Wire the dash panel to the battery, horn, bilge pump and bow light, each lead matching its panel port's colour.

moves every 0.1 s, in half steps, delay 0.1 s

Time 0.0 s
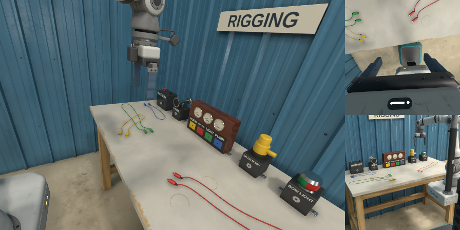C525 R482538368500600500549499413110e417472302

hold
B500500503
B500500511
B500500523
R498500500 B500500538
B500500553
R498500502 B501501566
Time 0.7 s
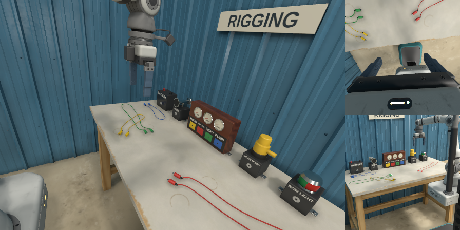C525 R477538373500600500554500416110e416471303

B501501578
B501501589
B501501600
R498498498 B501503606
R498500502 B502504610
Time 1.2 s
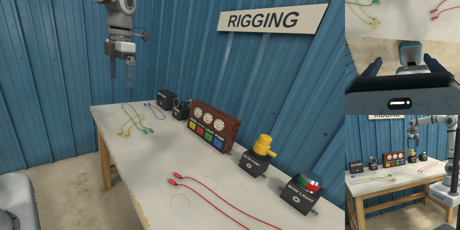C525 R455538388500600500572500430110e412471307

B500503612
B500504610
B501507606
R497504508 B500506602
B499506598
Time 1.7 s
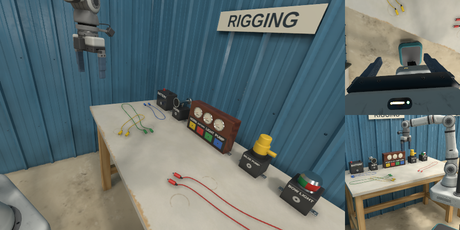C525 R422538401501600499589499455110e407472310

R501496494 B502510585
B501509575
B499507565
R505494491 B501510554
B501511542
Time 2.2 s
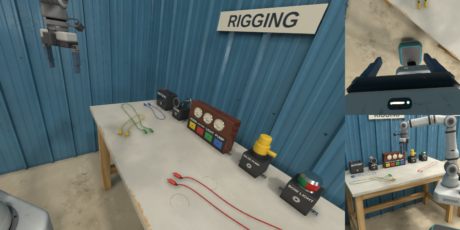C525 R399538403501600500596500474110e401471311

R502502504 B501510530
hold
hold
R500502502
hold
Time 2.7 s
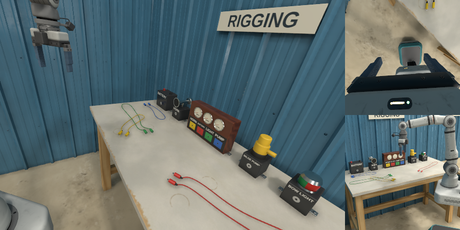C525 R394538404501600500598499478110e401472312

hold
hold
hold
hold
hold
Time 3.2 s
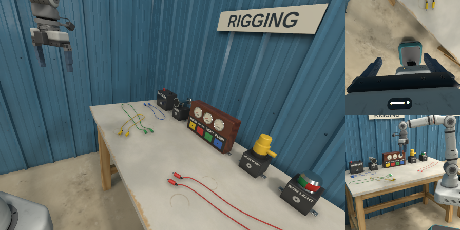C525 R394538404500600500598499478110e401472312

hold
B502500500
B508500501
B517500501
B526500500
B535499496
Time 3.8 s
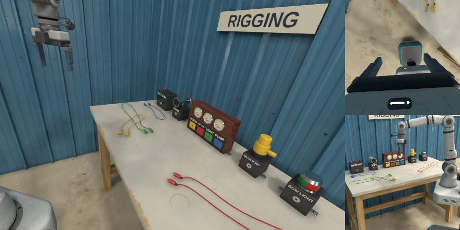C525 R393538410501600500598499480110e401471318

B541498495
B546498496
B549498497
B551498499
B551498500
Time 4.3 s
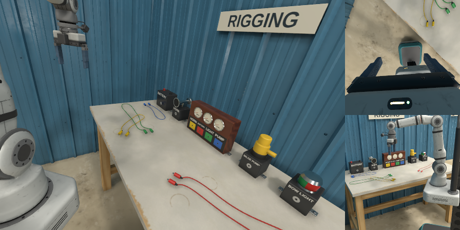C525 R397538431501600500598499480110e405472337

B550498502
B546498503
B541498504
B534498505
B526498506
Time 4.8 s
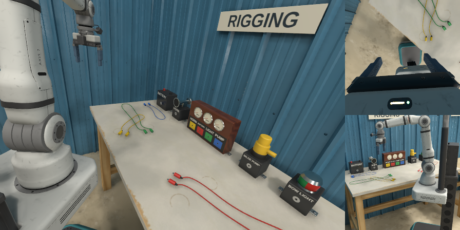C525 R402538457500600500598500480110e410472364

B517498506
hold
hold
hold
hold
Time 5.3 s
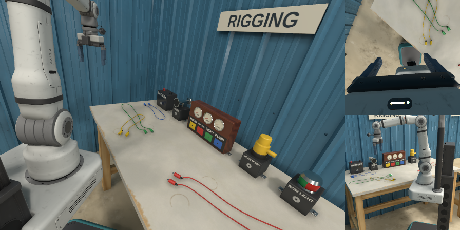C525 R402538460500600500598500481110e411472369

hold
B500500498
B500500491
B501500478
B502500462
R502500500 B502500446
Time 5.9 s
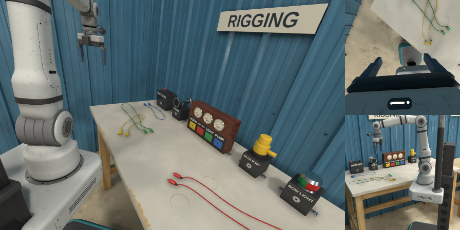C525 R404538461501600500598499479110e412471369

R504500502 B502500432
B502499420
R502500500 B503498410
B503498401
B503498393
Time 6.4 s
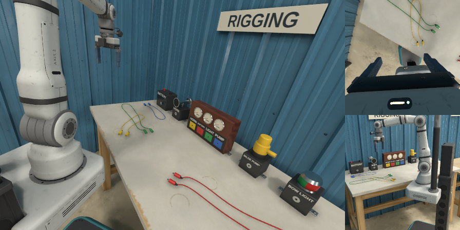C525 R425538462500600500593500463110e416472370

R502500500 B504496390
R504500500500502500500 B503497386
B504496387
R500500500 B504494393
B503494397
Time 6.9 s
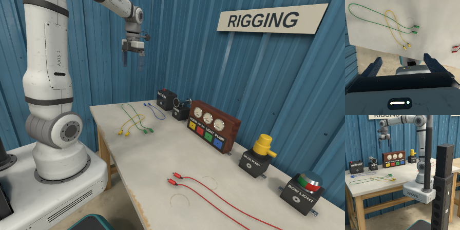C525 R461538454501600500577499436110e426471369

B500494403
B501490416
R504502500 B501489430
B498491440
B499488455
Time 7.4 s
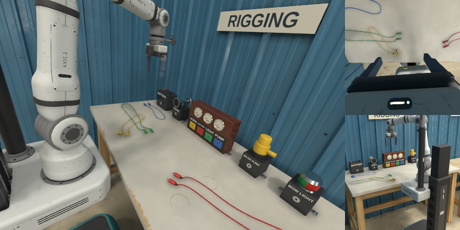C525 R486538441500600500559500419110e430471368

R504500500500498500500 B499487470
R500500502
hold
R498500500
hold
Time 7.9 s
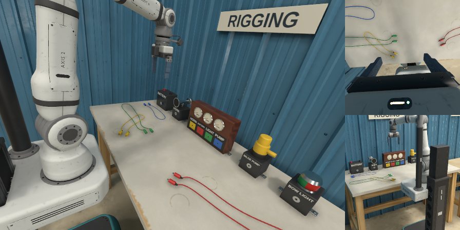C525 R490538438500600500555499417110e431471367

hold
hold
hold
hold
hold
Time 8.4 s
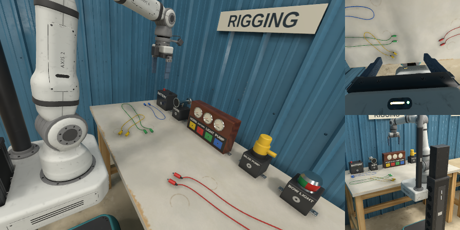C525 R490538437500600500555499417110e431471367

R500504500 B500500500
R500514500e500514500
R500528500e500532500
R500542500e500544500
R500554500e500544500
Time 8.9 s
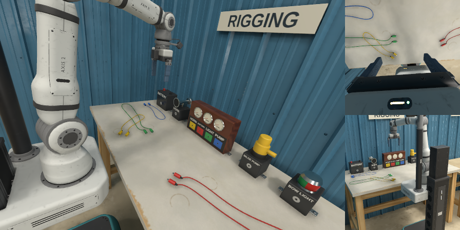C525 R490542437500600500555499417110e431474367

R500552500e500542500
R500544500e500542500
R500542500e500542500
R500540500e500542500
R500538500e500542500
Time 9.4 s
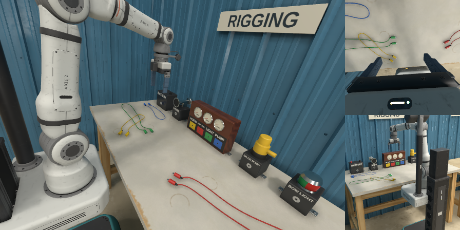C525 R490555437500600500555499417110e431486367

R500540500e500542500
R500540500e500542500
R500532500e500542498
R500516500e498530498
hold
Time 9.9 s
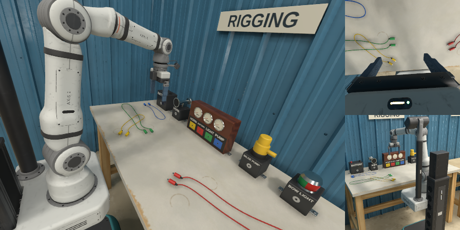C525 R490565437501600500555499417110e431499367

hold
hold
hold
R494510523502492498460
R487522551504482496460
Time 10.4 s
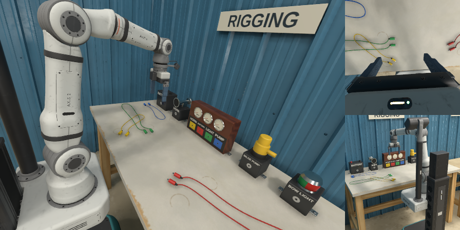C525 R490565439501600500557500418110e431499367

R480536584507470491460
R476544605511460489460
R473546617513454489460
R471548623515454489460
R469552625515452491460
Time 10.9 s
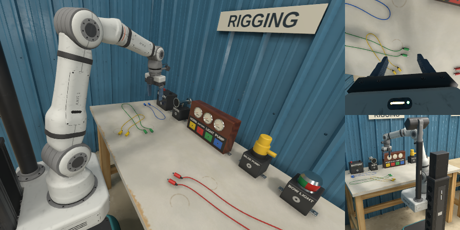C525 R484576466508599511582499442067e435501380

R467552624517452492463
R467550626518452494500
R465550626520452494500
R465552626520452496500
R465552624520452498500
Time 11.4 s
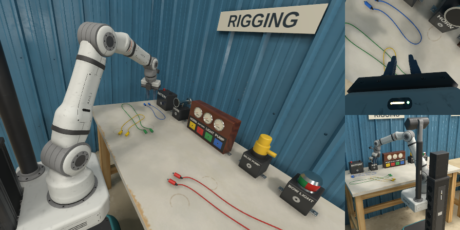C525 R476590499505596528598500482030e440509400

R465550624520452500500
R463552624520452500500
R463552622520452502500
R465554620518452504500
R464554614518452504500
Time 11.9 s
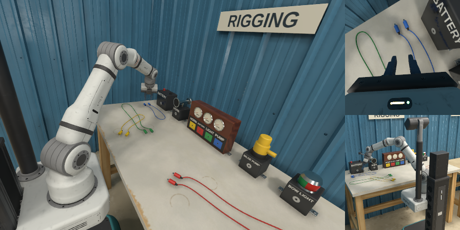C525 R468602528491591541598500521030e443520418

R466552606517456506500
R473544581515466507500
R483534554511478505500
R492518525
hold
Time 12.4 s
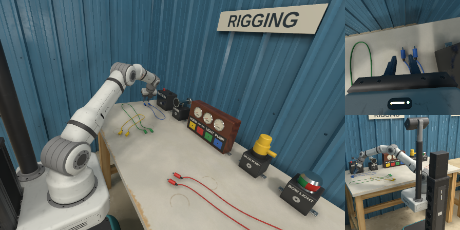C525 R461614550474585546587500550030e448543437

R500498500
hold
R500502502
R497518508
R494536517
R491540515
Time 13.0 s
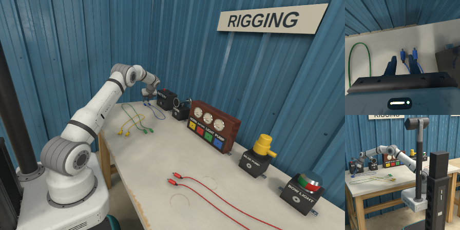C525 R461615550474585546587500550030e448544438

R495530509
R496520502
R498514502
hold
hold
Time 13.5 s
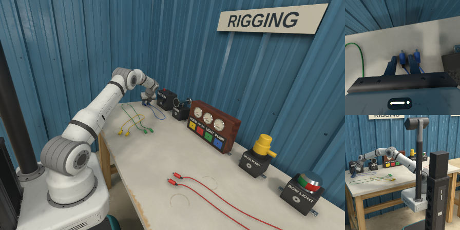C525 R460623553474585546587500550030e448548441

R500500500500500500470
hold
hold
hold
hold
hold
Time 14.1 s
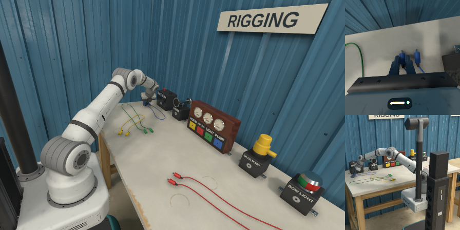C525 R460623553474585546587500550014e448548441

hold
hold
R503474494500504500500
R513450485500508500500
R534438457500518500500
R557446426500526500500
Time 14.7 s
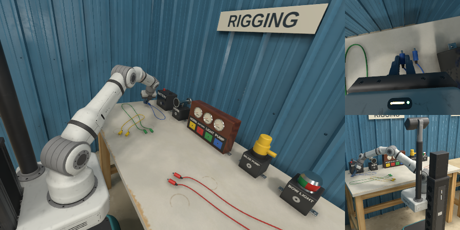C525 R463615549477585548590500544014e448541436

R574458405500530500500
R579472396498532500500
R581488394498532500500
R582492392498532498500
R582496392498532498500
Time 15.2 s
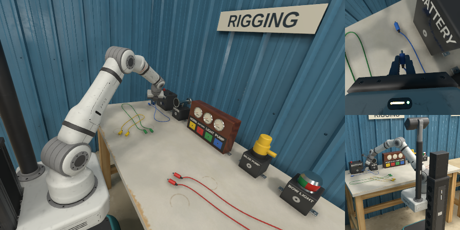C525 R483609522491585553599500516014e451521415

R582498392498534500500
R582500392500534500500
R582498392500532498500
R582500392498532498500
R582500392498532500500
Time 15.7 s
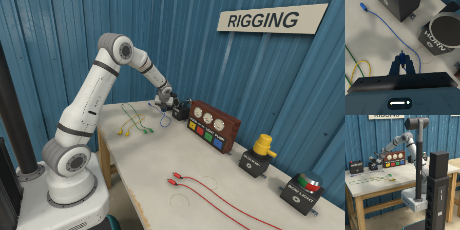C525 R504608492507585553599500486014e452511398

R582500390500534500500
R582498390500534500500
R582500390498532500500
R582500390498532500500
R584500390498534498500
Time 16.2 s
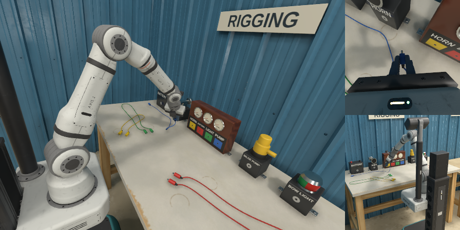C525 R523608466520585549592501461014e453507387

R584500390500534498500
R582500392500532500500
R584500392498532500500
R586504392498534500500
R589510395500534500500
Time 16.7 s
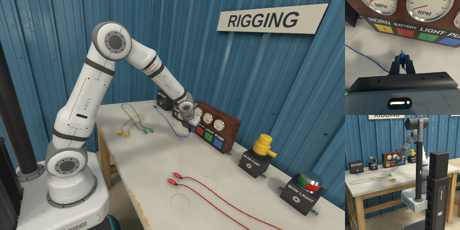C525 R544608437534585540576500435014e456506377

R592518405500532500500
R589524421498528498500
R574530453498522498500
R552528481500516500500
R528518497500508500500
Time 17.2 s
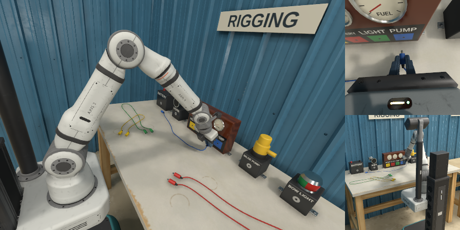C525 R565614417543585531558500418014e467510374

hold
hold
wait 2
R500500500
R507500505
R516500517
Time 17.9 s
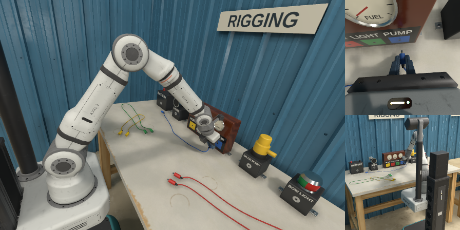C525 R567616417544585530556500417014e471512375

R520498522
R522498520
R519500514
R517500512
R515498513
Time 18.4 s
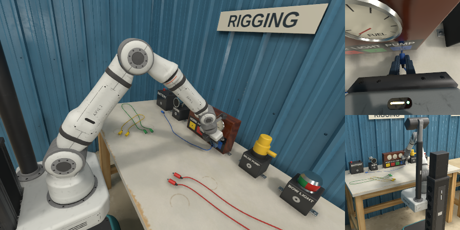C525 R572616421544585530556500417014e475514377

R517498514
R522502516
R522504516
R519504514
hold
